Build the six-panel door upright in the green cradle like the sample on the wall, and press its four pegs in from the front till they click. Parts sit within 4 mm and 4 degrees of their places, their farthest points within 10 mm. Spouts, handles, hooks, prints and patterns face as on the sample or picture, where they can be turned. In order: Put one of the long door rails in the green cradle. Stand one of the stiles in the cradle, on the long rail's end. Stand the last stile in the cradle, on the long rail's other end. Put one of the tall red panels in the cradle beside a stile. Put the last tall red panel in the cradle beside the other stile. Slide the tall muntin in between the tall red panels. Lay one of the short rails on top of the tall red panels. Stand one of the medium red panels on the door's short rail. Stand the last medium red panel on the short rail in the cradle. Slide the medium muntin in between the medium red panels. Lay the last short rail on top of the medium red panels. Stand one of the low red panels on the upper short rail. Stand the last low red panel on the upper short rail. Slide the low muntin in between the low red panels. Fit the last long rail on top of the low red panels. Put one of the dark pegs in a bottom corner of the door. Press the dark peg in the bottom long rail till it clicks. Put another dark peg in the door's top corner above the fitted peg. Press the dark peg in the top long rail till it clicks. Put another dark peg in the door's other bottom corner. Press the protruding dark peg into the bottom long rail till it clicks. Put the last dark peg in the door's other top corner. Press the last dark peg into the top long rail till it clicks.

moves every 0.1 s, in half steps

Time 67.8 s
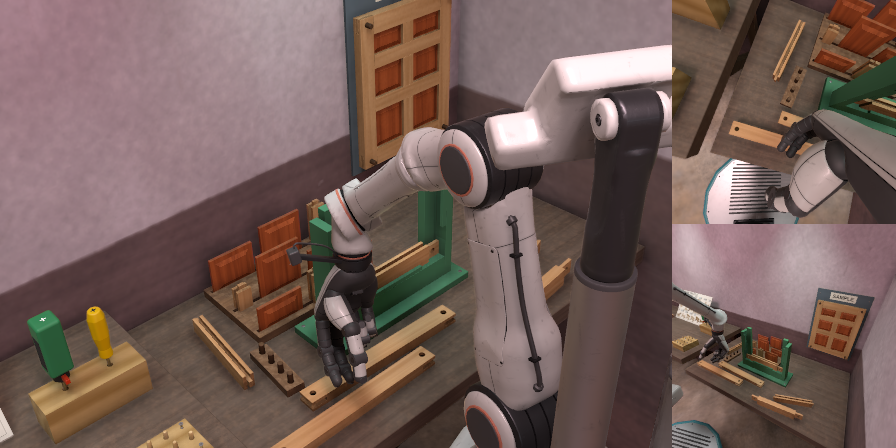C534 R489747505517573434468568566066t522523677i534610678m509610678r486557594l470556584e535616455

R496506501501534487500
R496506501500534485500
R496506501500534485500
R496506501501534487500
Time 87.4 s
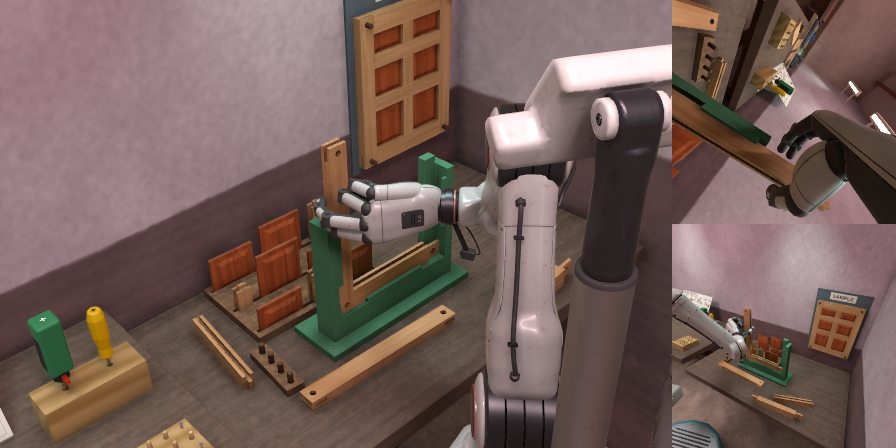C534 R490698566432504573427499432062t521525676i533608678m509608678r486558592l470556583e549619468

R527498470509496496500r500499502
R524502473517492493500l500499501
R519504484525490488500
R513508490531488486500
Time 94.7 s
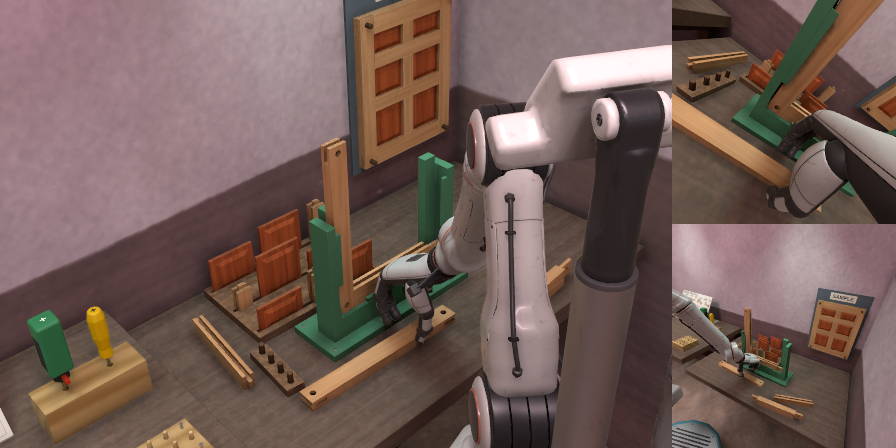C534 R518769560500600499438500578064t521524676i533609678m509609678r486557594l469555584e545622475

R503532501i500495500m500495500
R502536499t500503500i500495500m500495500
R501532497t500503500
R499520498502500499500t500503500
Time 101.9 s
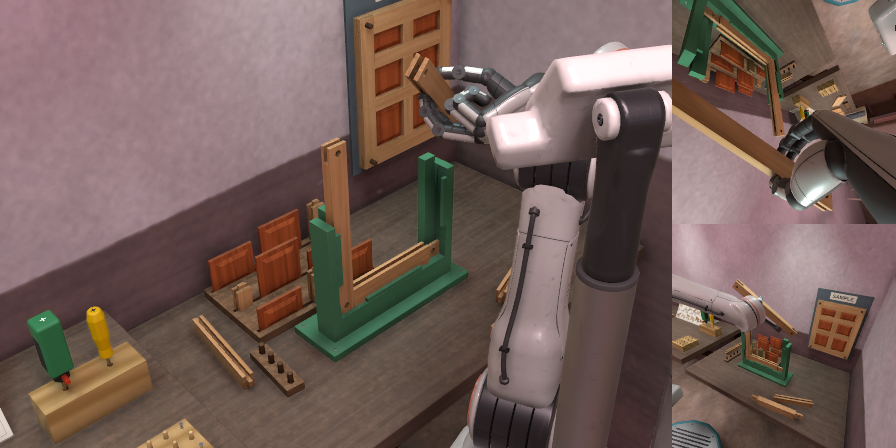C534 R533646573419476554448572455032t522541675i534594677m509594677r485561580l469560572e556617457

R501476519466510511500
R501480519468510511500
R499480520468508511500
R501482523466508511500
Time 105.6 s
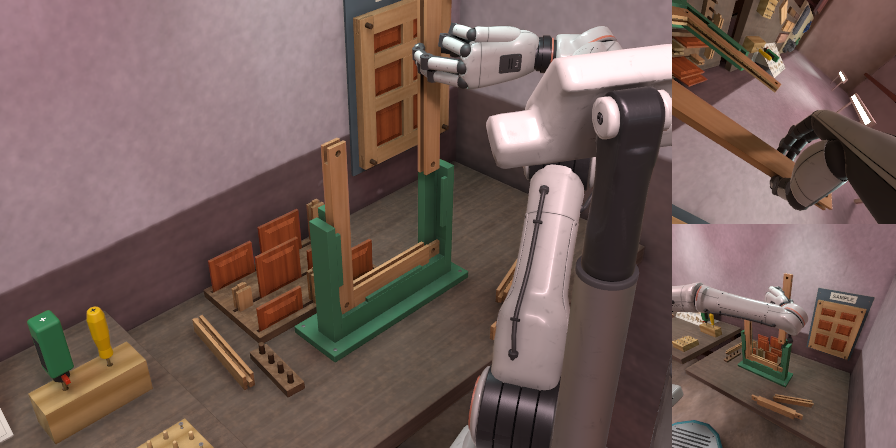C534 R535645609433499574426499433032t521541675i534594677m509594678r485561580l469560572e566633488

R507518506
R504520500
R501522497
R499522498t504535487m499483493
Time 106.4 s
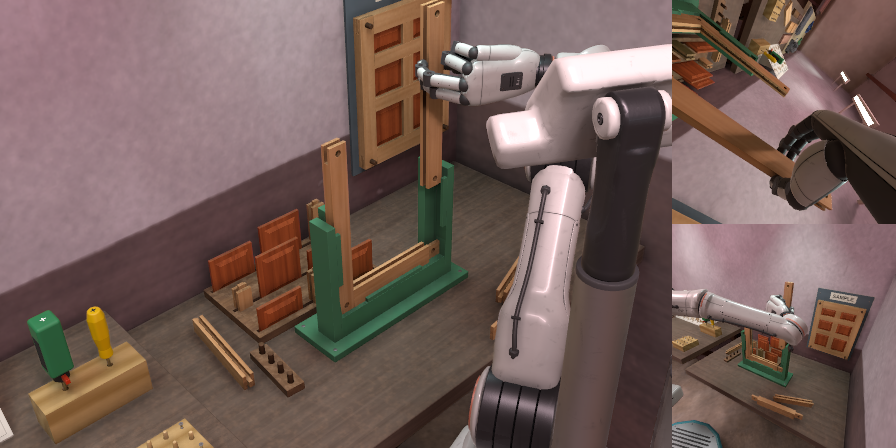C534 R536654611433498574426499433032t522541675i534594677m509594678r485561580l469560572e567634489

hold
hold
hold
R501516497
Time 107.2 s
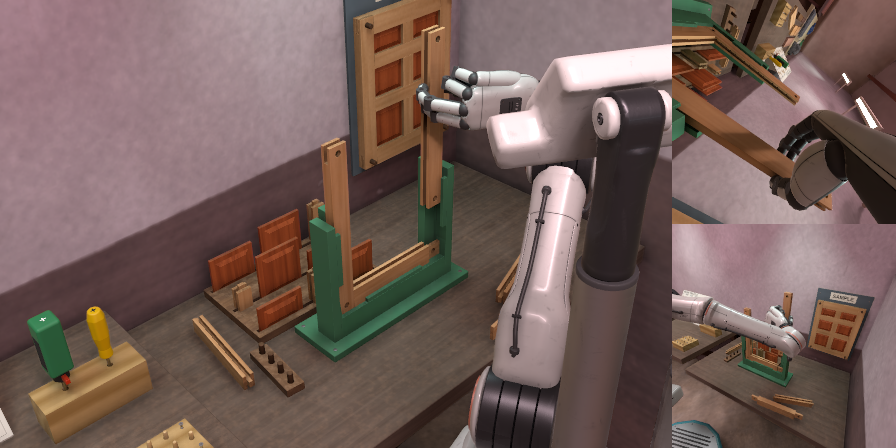C534 R537668610433498575425499433032t522541675i534594677m509594678r485561580l469560572e568636491

R501578497
R501576497
R501574497
R500560500
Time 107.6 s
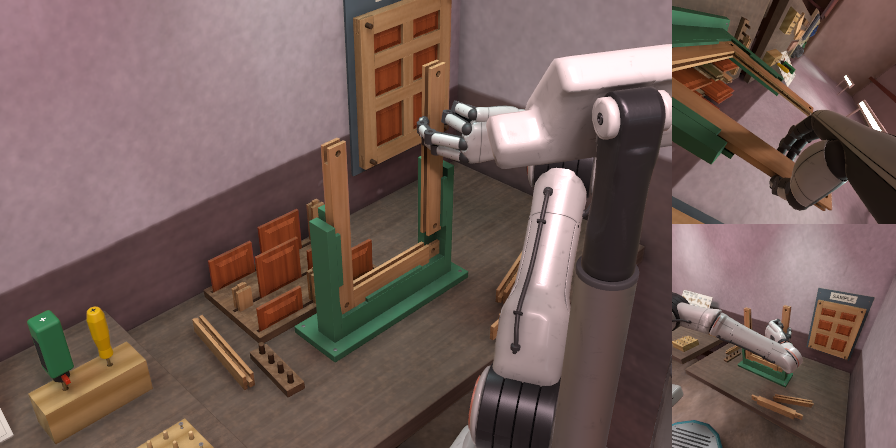C534 R537685610433498574426499433032t522541675i534594677m509594678r485561580l469560572e569640495

R500548500497500499500
R499530498
R501526497
R501530497497500499500
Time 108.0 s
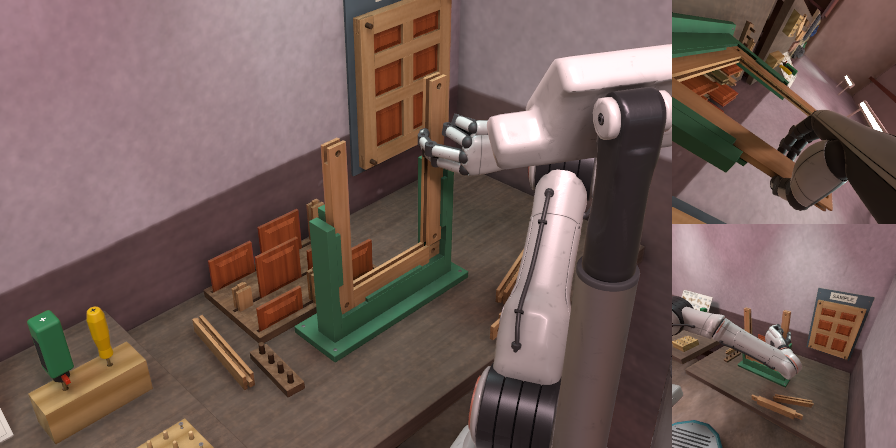C534 R538690611433498575425498433032t520541675i533594677m508594677r485561580l469560572e570643498

R499540498
R497546497
R497550497
R497548497
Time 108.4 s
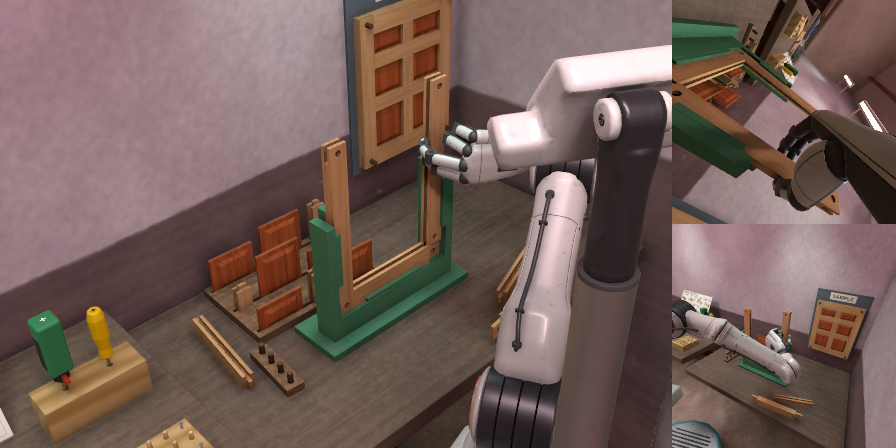C534 R538696611434498575425497433031t516541675i533594677m508594678r485561580l469560572e571645500

R499548496
R499544496
R497540497
R497532497
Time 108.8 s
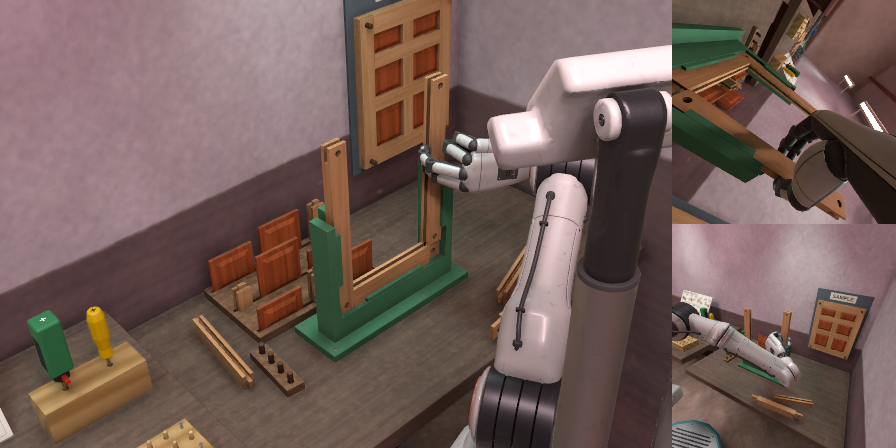C534 R538700611434498575425497434031t515541675i533594677m508594677r485561580l469560572e572647501

Rt510534488
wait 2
R497520497
R495514498
R495500498
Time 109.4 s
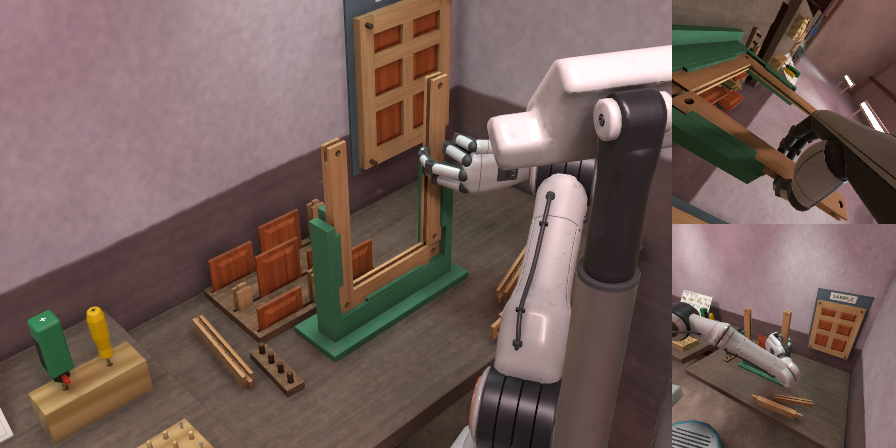C534 R538700611434498575425497434031t515541675i533594677m508594677r485561580l469560572e572647501

R497484497
R497468497
R497454497
R497452497t505534488
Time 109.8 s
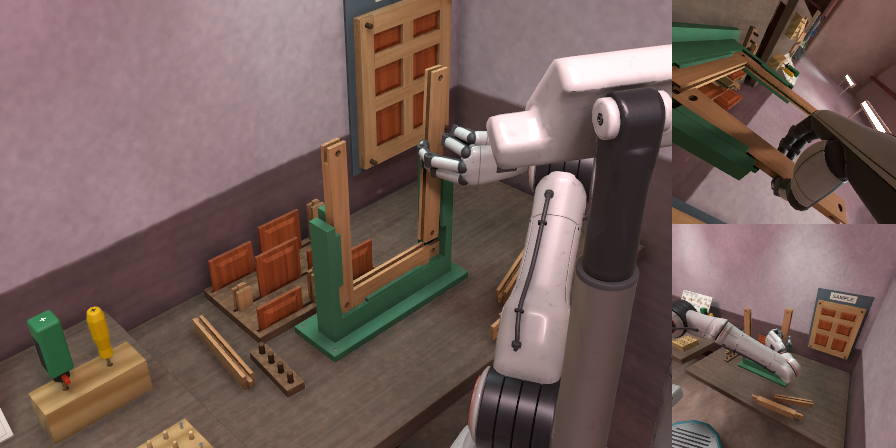C534 R537695611433500575425498433032t518541675i534594677m509594677r485561580l469560572e571644499

R497456499
R497458499
R499458498
R499458498
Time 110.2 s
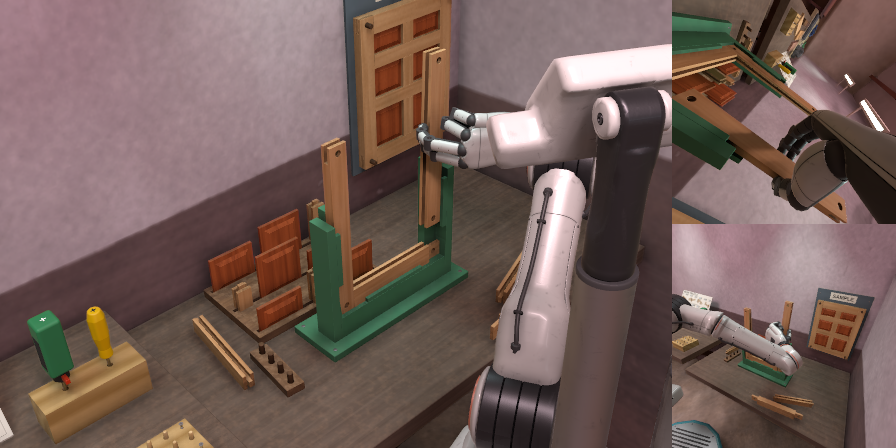C534 R537686611433500575425498433032t518541675i534594677m509594677r485561580l469560572e569641496

R499460498
R497458497
R497458497
R497458499
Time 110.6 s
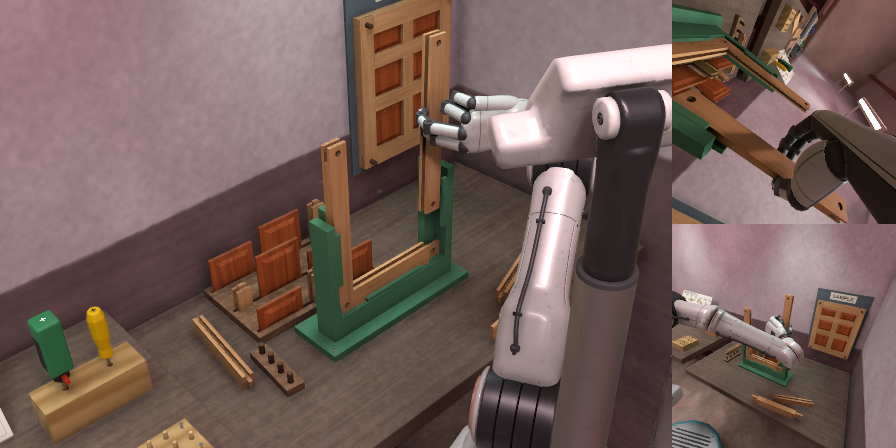C534 R537677611433500575425498433032t518541675i534594677m509594677r485561580l469560572e569639494

R499458498
R499458498
R499458496
R497458497
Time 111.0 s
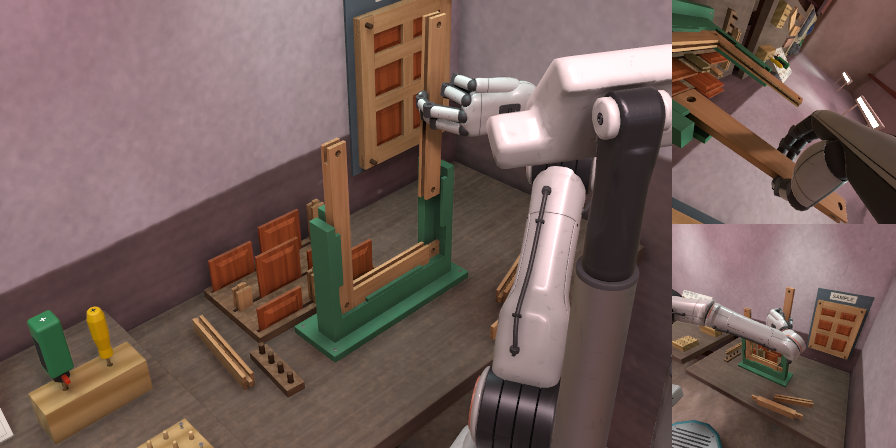C534 R536669611433500575426498433032t518541675i534594677m509594677r485561580l469560572e568637492

R497460497t504534488
R497460499
R499458496
R495462493
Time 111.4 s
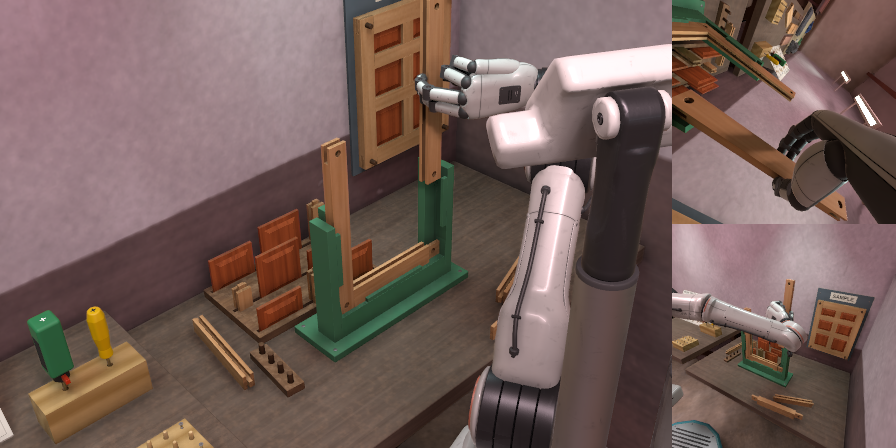C534 R536661611433500574426498433032t516541675i534594677m509594677r485561580l469560572e567635490

R491466488
R491474478
R493484466
R497490460
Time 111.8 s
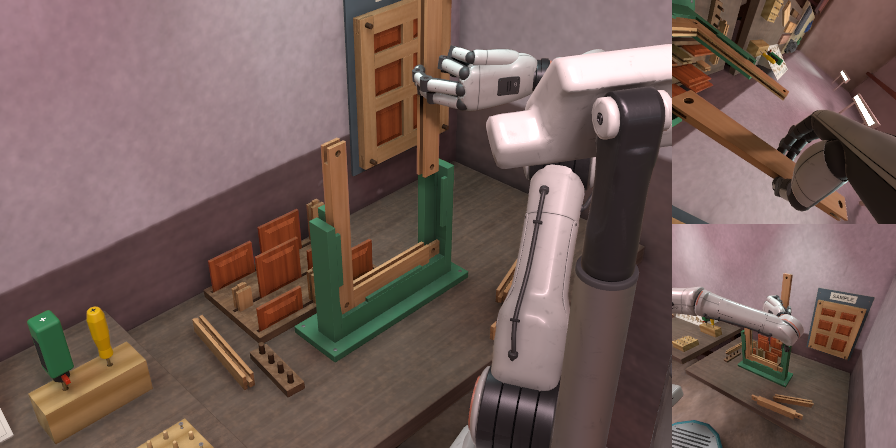C534 R535655607434500575425498434032t516541675i534594677m509594677r485561580l469560572e565631486

R499494460
R500496466
R499498475
R498498484
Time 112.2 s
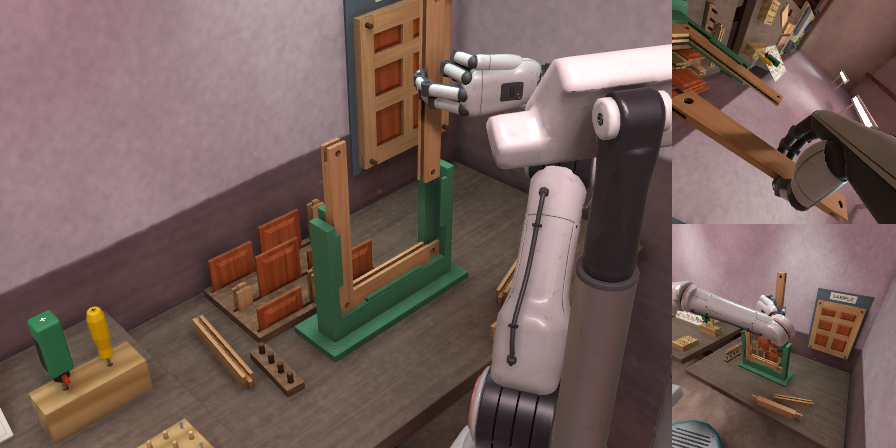C534 R535654599434499575425498434032t516541675i534594677m509594677r485561580l469560572e564627480

R498498490
hold
hold
hold
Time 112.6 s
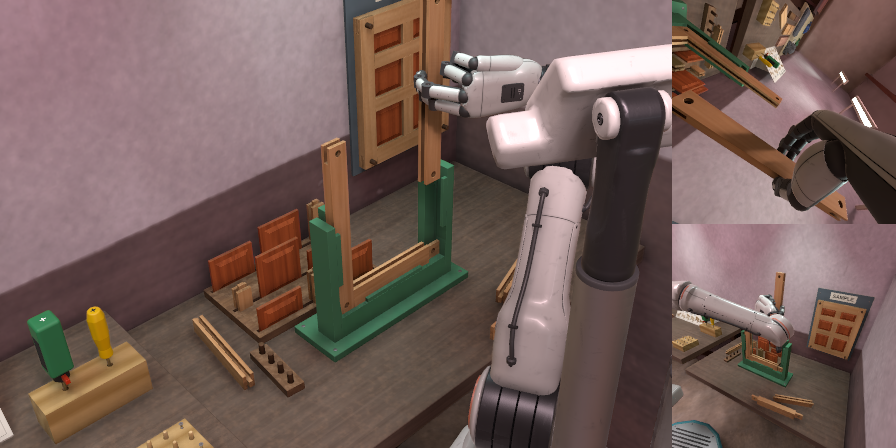C534 R535654598433499575425498433032t516541675i534594677m509594677r485561580l469560572e564627479

R498496518504500499500
R497496537506500498500
R499500546504500499500
R499502541
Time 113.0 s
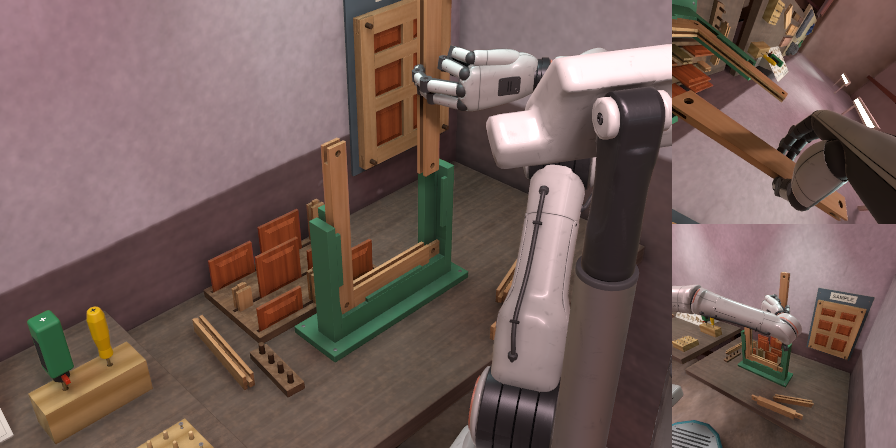C534 R534654607433499574426500433032t516541675i534594677m509594677r485561580l469560572e565631485

R505508528
R508514516
R509520507
R505522502
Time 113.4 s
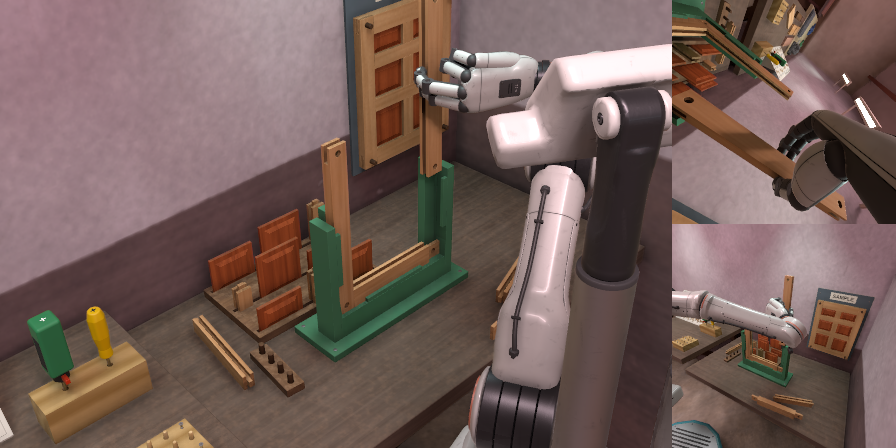C534 R536658610433498574426500433032t516541675i534594677m509594677r485561580l469560572e567634490

R502524499
R500524500
R499522498
R499520498
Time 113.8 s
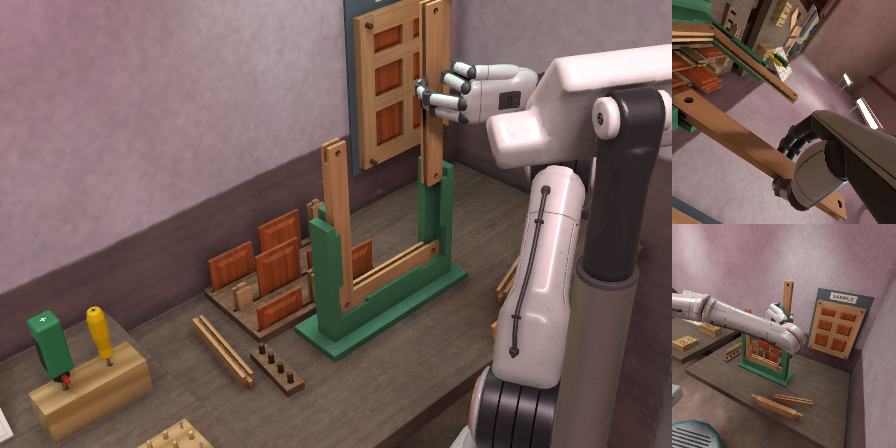C534 R536663611433498575425500433032t516541675i534594677m509594678r485561580l469560572e567635491

hold
R499502498
hold
hold
R501514497
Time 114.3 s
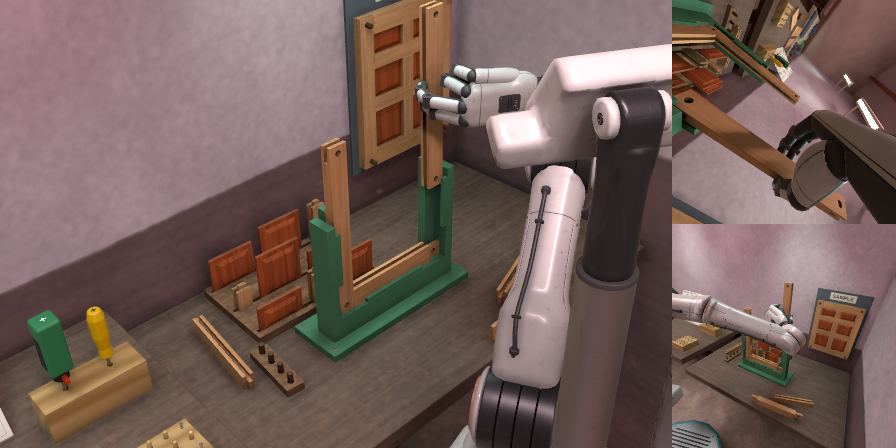C534 R536664611433498575425500433032t516541675i534594677m509594677r485561580l469560572e567635491

R501532497
R501554497
R501566497
R502572499503500501500
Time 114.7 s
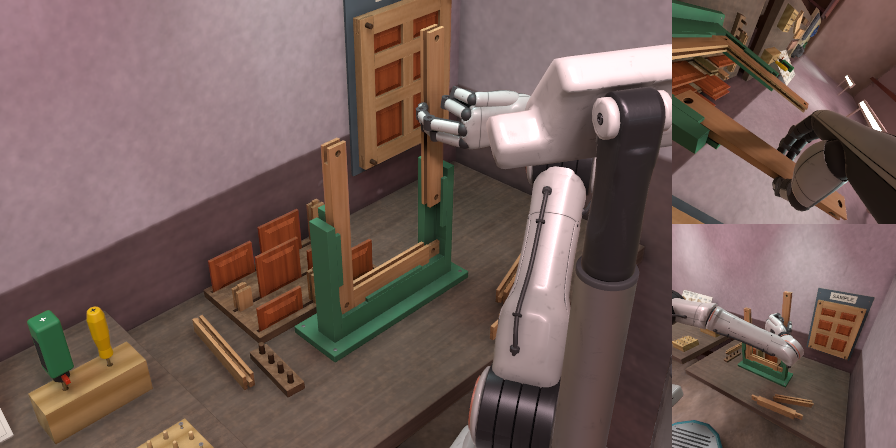C534 R537677610433498575425500433032t516541675i534594677m509594677r485561580l469560572e568638493

R502574499
R501570497
R501564497
R501548497500500500500
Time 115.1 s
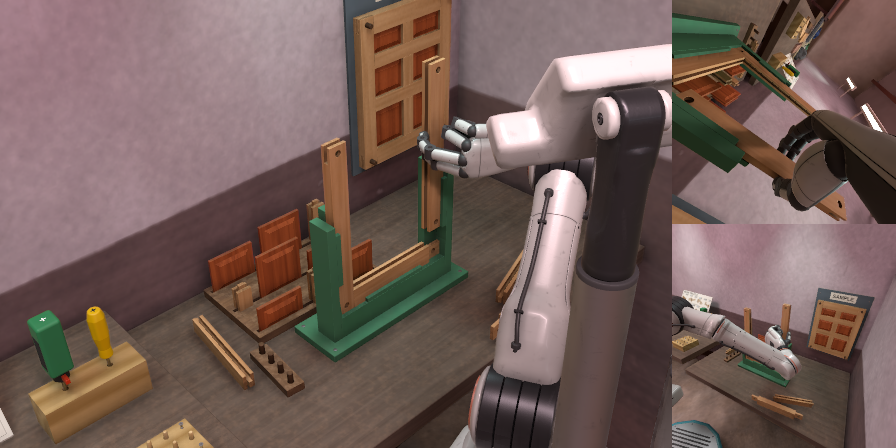C534 R537693610433497575425500433032t516541675i534594677m509594677r485561580l469560572e570643498

R501534497
R501522497
R501518497
hold
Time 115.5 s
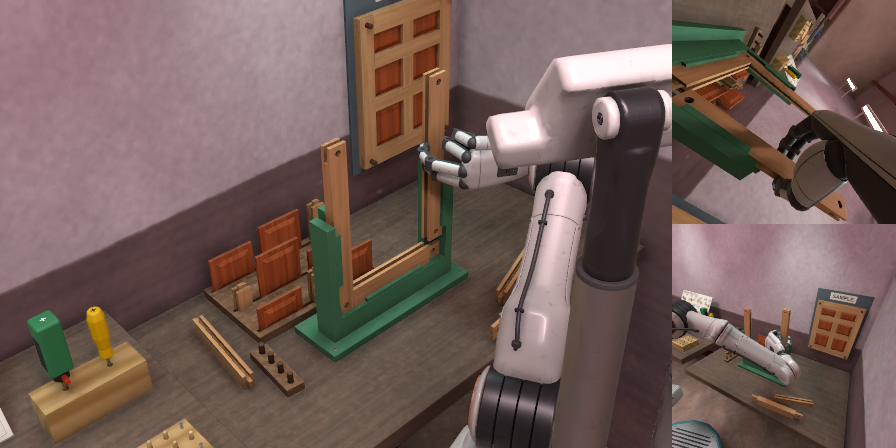C534 R537698610433497575425500433032t516541675i534594677m509594678r485561580l469560572e571645500

hold
hold
hold
R501506497
R502514499
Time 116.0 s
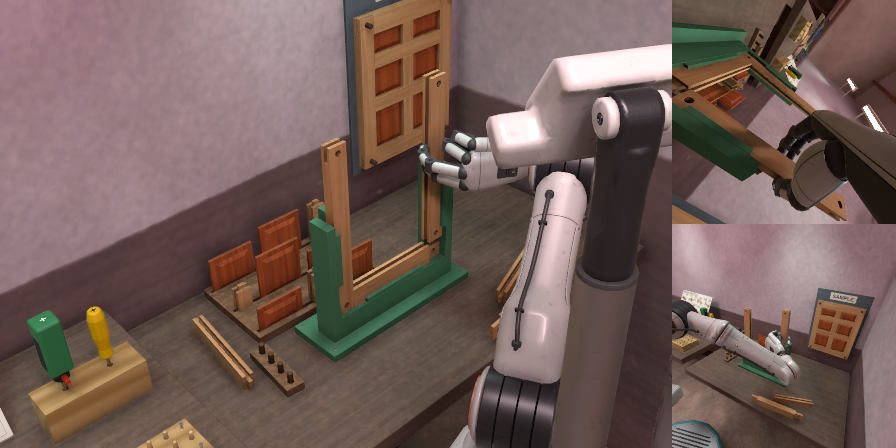C534 R537699611433497575425500433032t516541675i534594677m509594677r485561580l469560572e571646500

R502520499
R501520497
R499520498500500500500
R499518498
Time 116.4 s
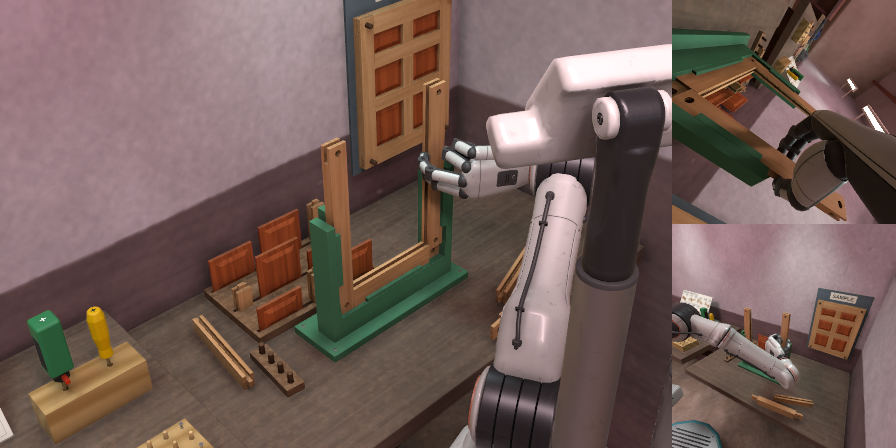C534 R538703611433497574425500433032t516541675i534594677m509594678r485561580l469560572e572648501

R499516498499500498500
R499516498
R499514496
hold
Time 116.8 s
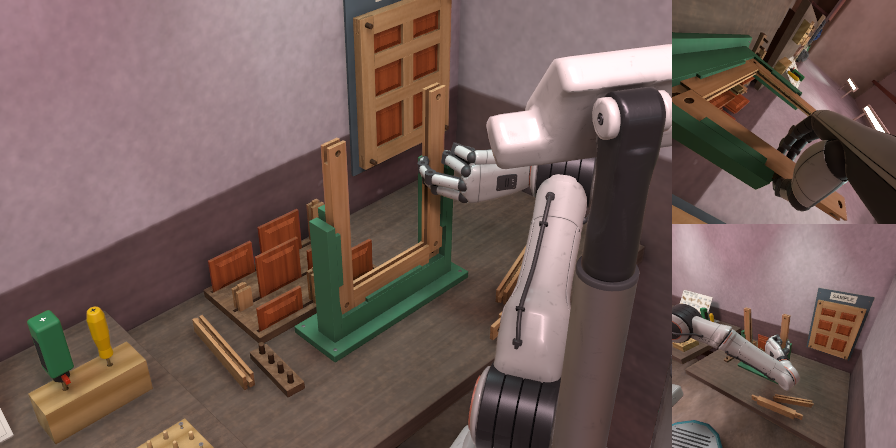C534 R537705611433498575425500433032t516541675i533594677m509594678r485561580l469560572e572649502

hold
R501504497
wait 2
Rt504526492i499487496m500487495
R500502496t501509498i500495499m500496499
R500500496t500499500i500501500m500501500
Rt500499500
R499500496t500499500i500502500m500502500
Rt500499500i500502500m500502500
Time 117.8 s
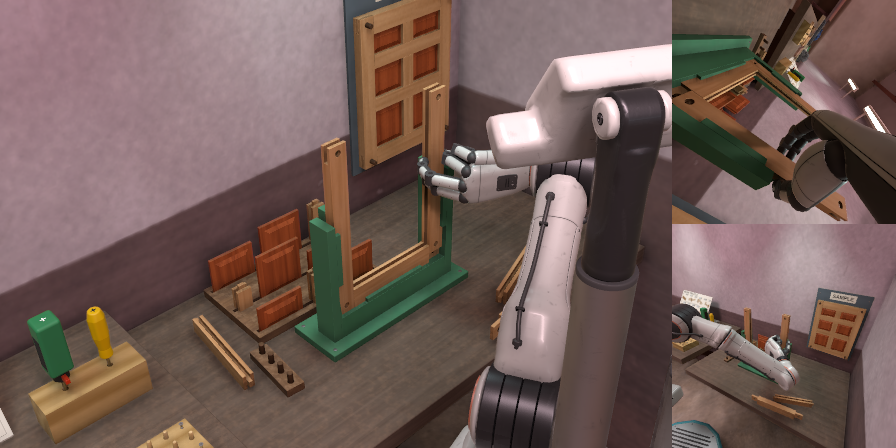C534 R538706610433498575425500433037t515539675i534596678m509597678r485561580l469560572e572648502

Rt501493500i500506500m500505500r500499502l500499502
Rt504491500i500507500m500506499r500498506l500500504
Rt505492501i500505500m500504500r500498505l500498505
Rt504497501i500501500r500498509l501497508
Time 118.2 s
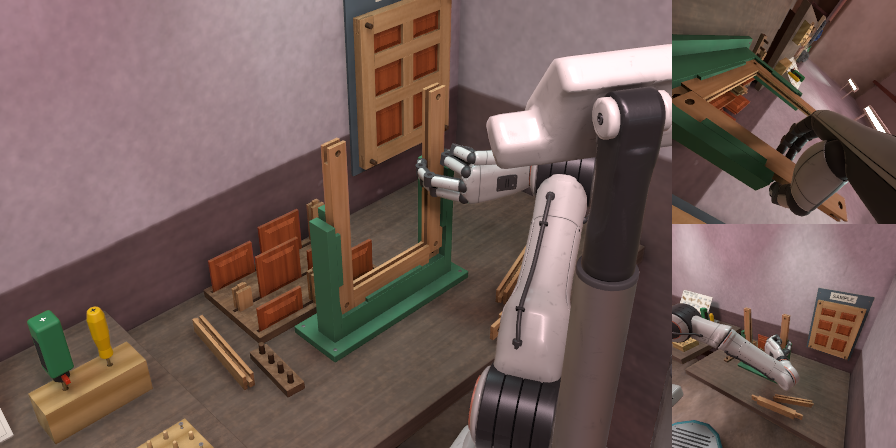C534 R537706610433498575425500433051t519530676i534603678m509602677r486559585l468559576e572648502

hold
Rt501501500r500499506l501500504
R499496498r500500503l501500502
R499482498497500499500r500500503l501500502
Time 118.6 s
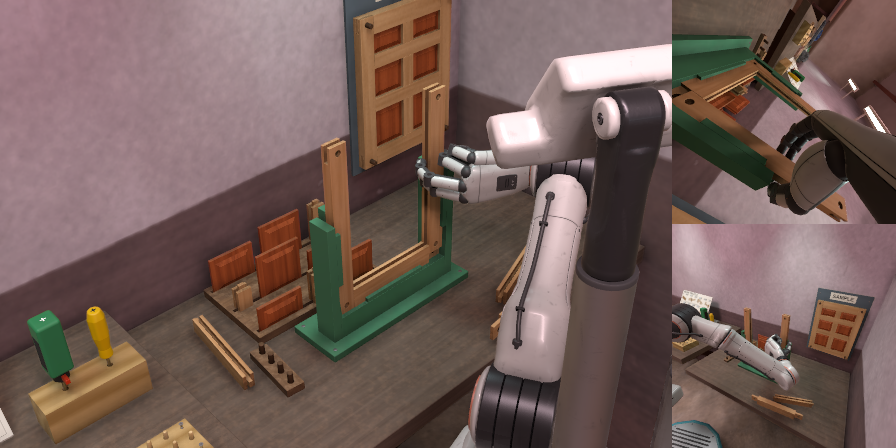C534 R537706610433498575425500433051t521530676i534603678m509603678r486557592l469557582e572648502

R500466496494500496500t501500500
R500452496491500493500l501499501
R500446496490500491500
R499458496493500492500
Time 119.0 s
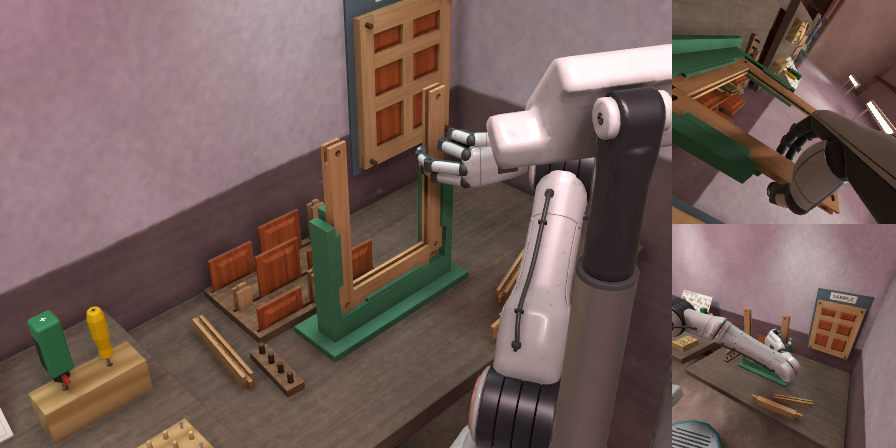C534 R538697610433506574425499433051t521530676i534603678m509603678r486557594l470555584e570643498

R499472498496500495500
R499486498
hold
hold
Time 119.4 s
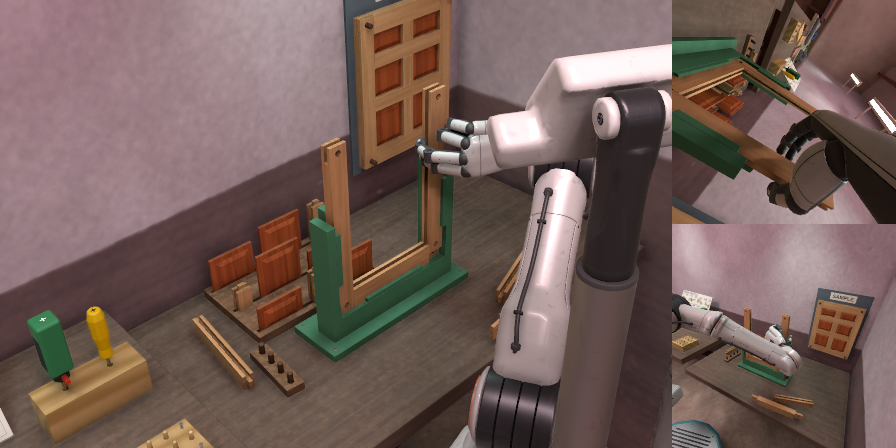C534 R538694610434509574425500433051t521530676i534603678m509603678r486557594l470555584e570641496

hold
Rt500504500i500496500m500495500
hold
Rt500504500i500496500m500495500
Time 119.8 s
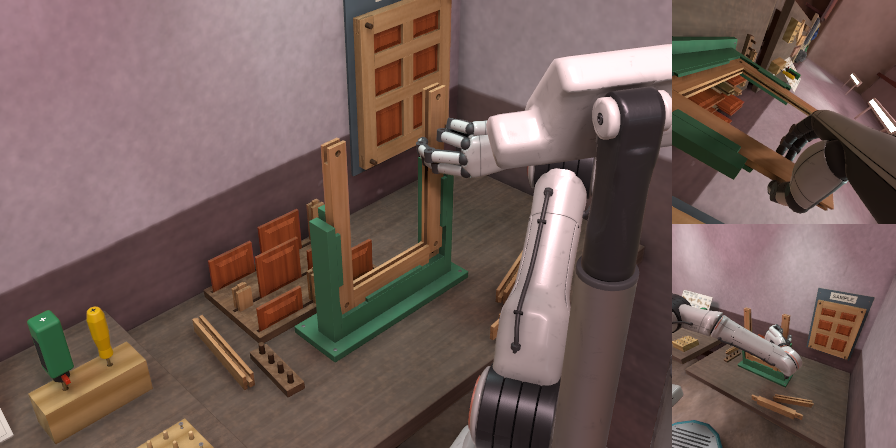C534 R538694610434509574425500433044t521533676i534599678m509598678r486557594l470555584e570641496

Rt500503500i500496500m500495500
Rt500503500i500496500m500495500
Rt500503500i500496500m500495500
Rt500504500i500496500m500500499
Rt500499500i500501500m500499499
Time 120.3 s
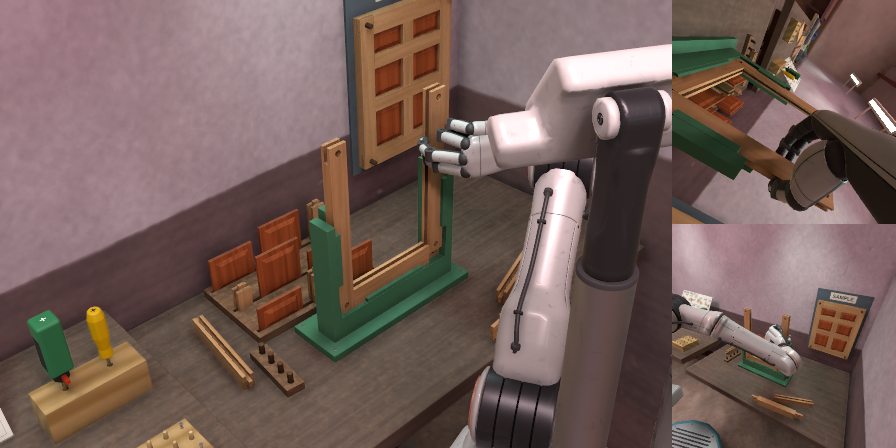C534 R538694610434509574425500433037t522536677i534595678m509594678r486557594l470555584e570641496

Rt501513497i499495498m500492497r500500498l500500499
Rt502527492i498487496m499485495r500500496l500500496
Rt503538487i498481495m499480493r500500496l501501496
Rr500500496l501501496
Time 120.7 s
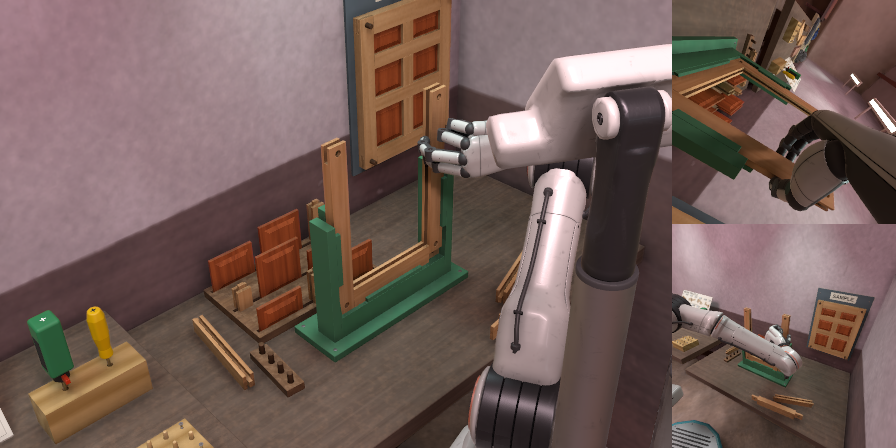C534 R538694610434509574425500433033t522539676i533594677m508593677r486557590l470556581e570641496

Rr500500496l501501496
Rr500501496
Rr500501496l500501497
Rr500501496l500501497
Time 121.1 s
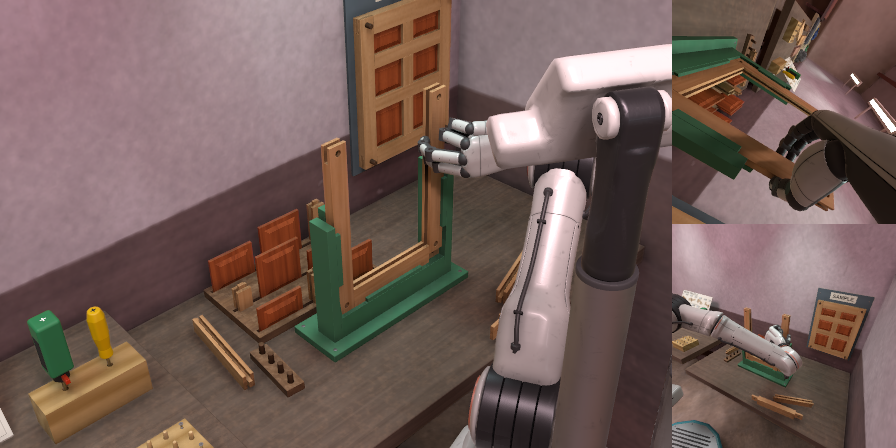C534 R538694610434509574425500433033t522539676i534593678m509592678r486557586l470557577e570641496

hold
R499504498r500501496l500501497
R499516498
R499526496497500499500
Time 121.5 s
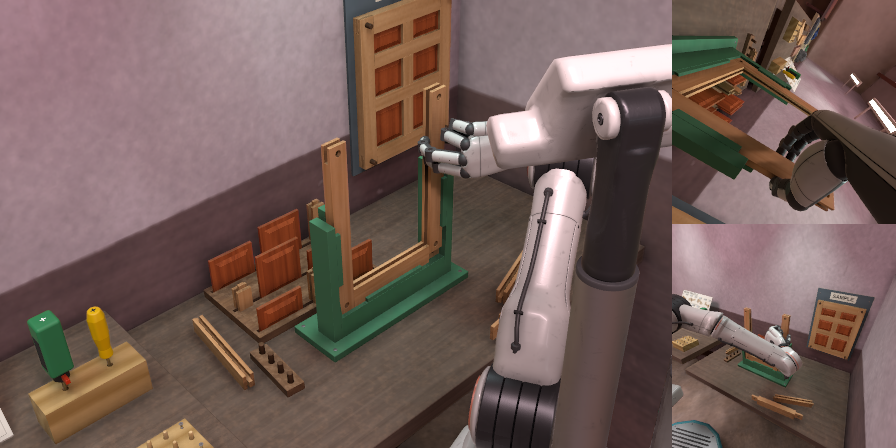C534 R538694610434508574425500434032t521539676i534593678m508592678r486558581l469558573e570642497

R499536496r499502498l500501499
R499540498
R499538498499502498500
R499530496
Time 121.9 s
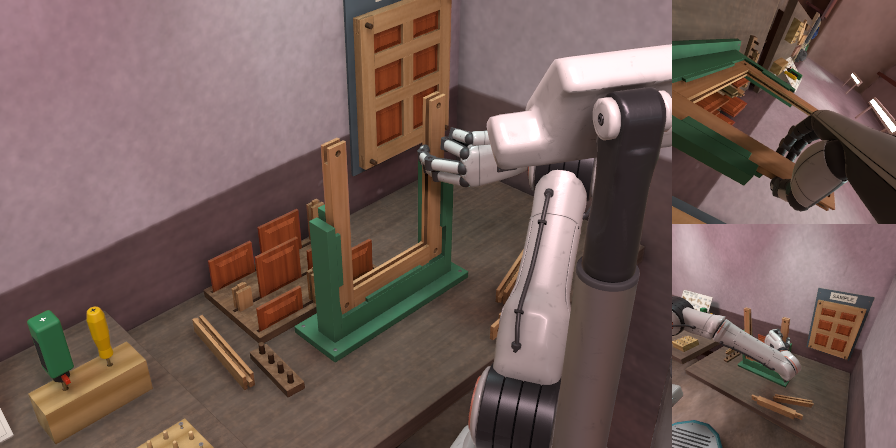C534 R537699610434508575425499434032t519539676i534593678m508592678r486560580l469559572e570643498

R499518496499500496500t507536487i498482494r500501499
hold
R499516496
hold
Rt506536488i498483495
hold
Rt503519495i499491498m500490497
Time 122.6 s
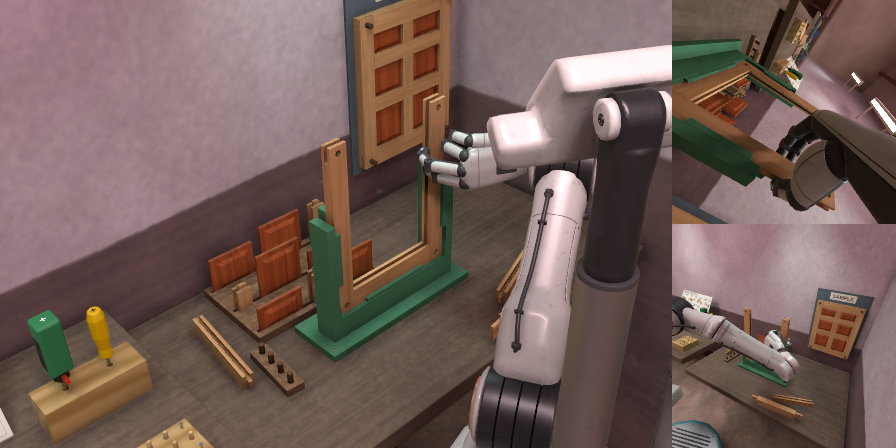C534 R537700610434508575425499434032t519539676i533593678m508592678r486561579l469559572e570643498

R499512496t501500500i501500500m500499500
R499510496t500499500i500501500m500501500
R499504496t502499500i500502500m500502500
R499496498t501499500m500502500
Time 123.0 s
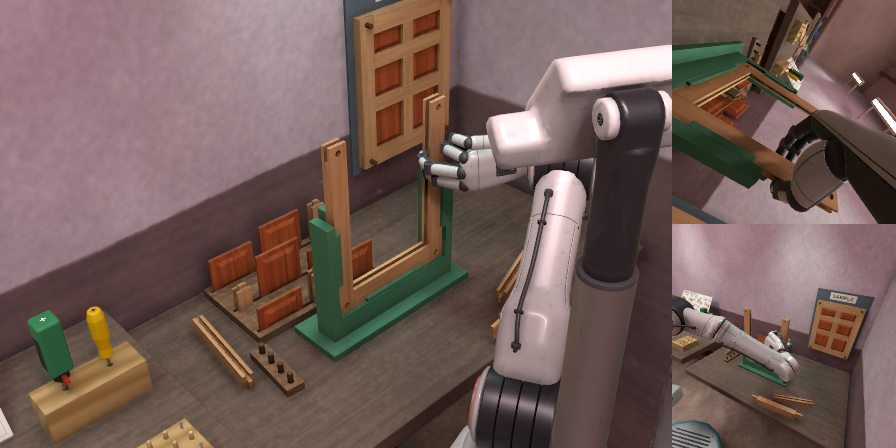C534 R537701610434509575425499434037t518536676i534595678m508594678r486561579l469559572e570643498

R501492497t501498500i500502500m500502500
Rt502492500i500508500m500509500r500500504l501498504
R499494496i500509500m501509500r500498505l500498504
Ri500506500r500497510l501497508
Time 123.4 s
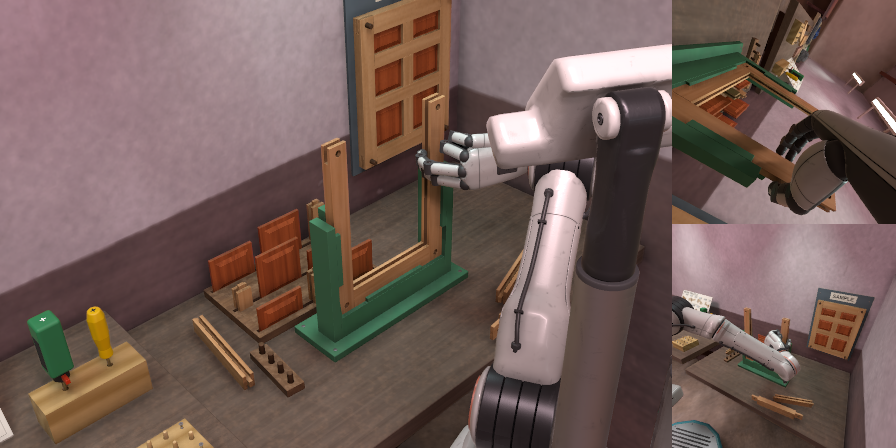C534 R538700609434510575425499434051t520530676i534603678m508602678r486560583l469558575e570643498

Rl500499505
Rr500500505l501500504
Rt501500501r500500503l501500502
Rr500500503l501500502
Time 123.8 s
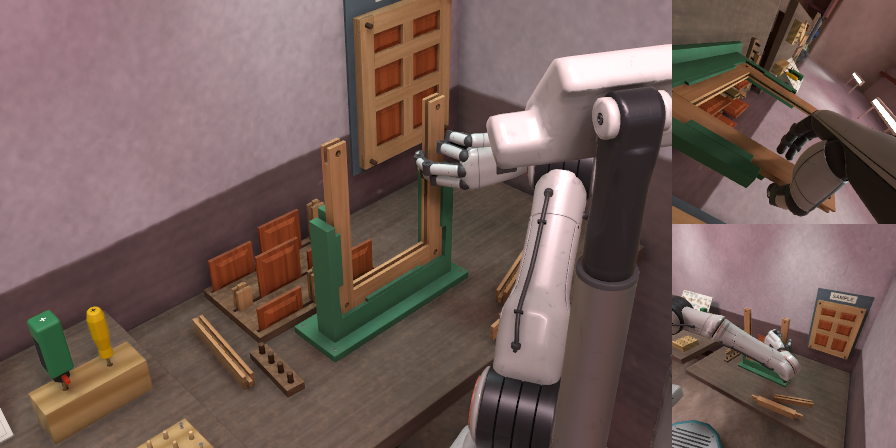C534 R537700609434510575425499434055t521528677i534604678m509604678r486558591l470556581e570643497

R507498491t501505500i500495500m500495499r500499504l501499504
R519496477
R524496467506500498500t500501500i499500500m500499500
R520498469512498493500t500509498i500497499m500497499r500500498l500500499
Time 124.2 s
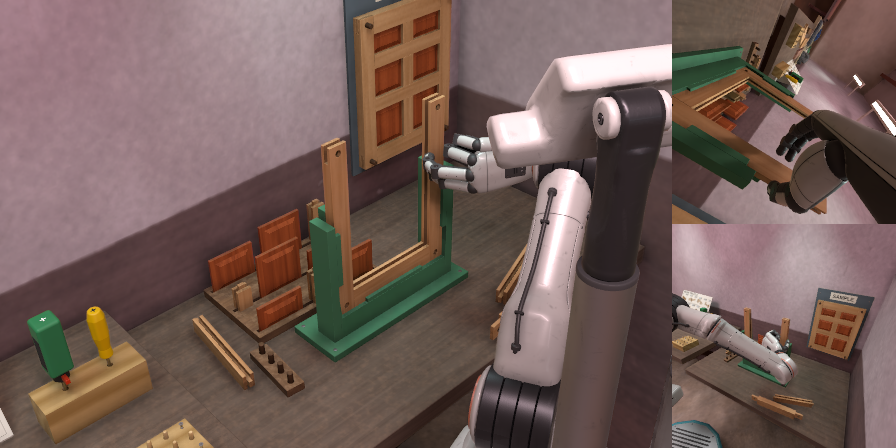C534 R541700605435508575425502434048t522532676i533601678m509601678r486557594l470556585e571640495

R511500474521498488500t500501500i500499500m500499500r500500499l500499500
R502502478528498483500t500505499i500497499m500497499l500500499
R495504481531496481500t501512498i499493499m500493499r500501497l500501497
R492504480532494483500t500501500i500499500m500499500r500500501l500501500
